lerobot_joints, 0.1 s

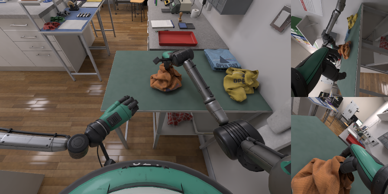R joints 34 12 -25 84 12 -60 15, 630 -109 971, 22 4 -97, 96 18 22, 2, tips 14 38 124, 17 55 125, 4 55 124, -13 51 122, -28 51 109. L joints 71 65 -125 142 133 52 -111, 336 74 988, 73 -7 -68, -35 82 -45, 52, tips 15 -13 125, 21 -80 125, 4 -80 125, -12 -81 121, -28 -83 109. Torso joints 367. Base. Head 0 52. Camera 86 0 1416, 60 0 -80, 0 -100 0
{"right_j1.pos": 33.6, "right_j2.pos": 12.2, "right_j3.pos": -25.4, "right_j4.pos": 83.7, "right_j5.pos": 11.6, "right_j6.pos": -59.8, "right_j7.pos": 15.5, "right_grip.pos": 2, "right_thumb_x.pos": 14.2, "right_thumb_y.pos": 38.1, "right_thumb_z.pos": 123.6, "right_index_x.pos": 17.4, "right_index_y.pos": 54.8, "right_index_z.pos": 125.1, "right_middle_x.pos": 3.9, "right_middle_y.pos": 54.6, "right_middle_z.pos": 124.4, "right_ring_x.pos": -12.7, "right_ring_y.pos": 50.6, "right_ring_z.pos": 122.1, "right_little_x.pos": -28.0, "right_little_y.pos": 51.1, "right_little_z.pos": 109.2, "left_j1.pos": 71.2, "left_j2.pos": 65.3, "left_j3.pos": -124.5, "left_j4.pos": 142.0, "left_j5.pos": 133.1, "left_j6.pos": 52.5, "left_j7.pos": -110.8, "left_grip.pos": 54, "left_thumb_x.pos": 14.8, "left_thumb_y.pos": -13.0, "left_thumb_z.pos": 124.5, "left_index_x.pos": 21.2, "left_index_y.pos": -80.1, "left_index_z.pos": 125.3, "left_middle_x.pos": 4.0, "left_middle_y.pos": -80.4, "left_middle_z.pos": 125.4, "left_ring_x.pos": -12.4, "left_ring_y.pos": -80.8, "left_ring_z.pos": 121.5, "left_little_x.pos": -27.5, "left_little_y.pos": -83.1, "left_little_z.pos": 109.5, "t1.pos": 366.9, "forward.pos": 0.0, "left.pos": 0.0, "turn_left.pos": 0.0, "pan.pos": 0.0, "tilt.pos": 52.0}

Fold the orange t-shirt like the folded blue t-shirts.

{"right_j1.pos": 36.4, "right_j2.pos": 13.1, "right_j3.pos": -28.4, "right_j4.pos": 78.4, "right_j5.pos": 13.4, "right_j6.pos": -56.6, "right_j7.pos": 16.9, "right_grip.pos": 0, "right_thumb_x.pos": 18.4, "right_thumb_y.pos": 66.9, "right_thumb_z.pos": 110.1, "right_index_x.pos": 19.5, "right_index_y.pos": 38.2, "right_index_z.pos": 118.4, "right_middle_x.pos": 4.4, "right_middle_y.pos": 47.0, "right_middle_z.pos": 120.9, "right_ring_x.pos": -12.4, "right_ring_y.pos": 49.1, "right_ring_z.pos": 121.4, "right_little_x.pos": -27.9, "right_little_y.pos": 51.1, "right_little_z.pos": 109.2, "left_j1.pos": 71.0, "left_j2.pos": 65.2, "left_j3.pos": -124.6, "left_j4.pos": 141.8, "left_j5.pos": 133.0, "left_j6.pos": 52.5, "left_j7.pos": -110.7, "left_grip.pos": 54, "left_thumb_x.pos": 15.2, "left_thumb_y.pos": -13.6, "left_thumb_z.pos": 124.3, "left_index_x.pos": 21.2, "left_index_y.pos": -79.9, "left_index_z.pos": 125.2, "left_middle_x.pos": 4.0, "left_middle_y.pos": -79.9, "left_middle_z.pos": 125.3, "left_ring_x.pos": -12.3, "left_ring_y.pos": -80.6, "left_ring_z.pos": 121.4, "left_little_x.pos": -27.4, "left_little_y.pos": -82.5, "left_little_z.pos": 109.2, "t1.pos": 367.7, "forward.pos": 0.0, "left.pos": 0.0, "turn_left.pos": 0.0, "pan.pos": 0.0, "tilt.pos": 52.0}
